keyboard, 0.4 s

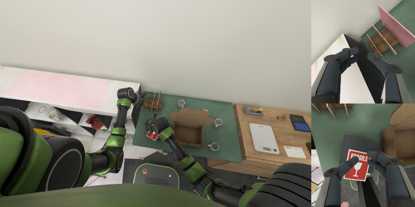R 9 855 322, 24 93 27, 96 -18 -22, 20, tips 0 -19 146, 12 18 146, -12 18 146. L -105 788 526, 9 72 68, 62 50 -61, 20, tips 0 19 145, 12 -18 146, -12 -18 146. Base. Camera 984, 0 86 51, 100 0 0

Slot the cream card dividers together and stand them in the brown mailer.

R> d3 f1 w18 x7 thumb 0 4 0 index 0 -4 0 middle 0 -4 0 L> d2 f6 w2 k3 q3 l1 x7 thumb 0 -4 -1 index 0 4 0 middle 0 4 0
